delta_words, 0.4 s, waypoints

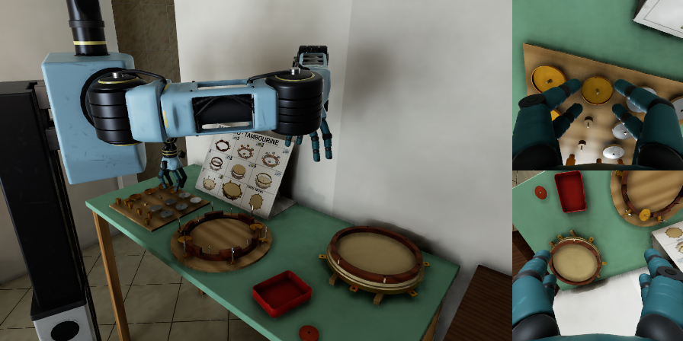R 134 287 850, 0 100 0, -46 0 89, 112, tips 19 -66 131, 19 66 131, -19 66 131, -19 -66 131. L -350 608 1308, 0 100 0, 89 0 -45, 40, tips 18 28 130, 19 -28 131, -19 -28 131, -19 28 131. Base. Camera 651, 0 38 92, 100 0 0

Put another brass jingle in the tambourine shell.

R right 0 tipaway 0 L down 17 tipaway 0 close 1t500500500i500500500m500500500r500500500 B500500500
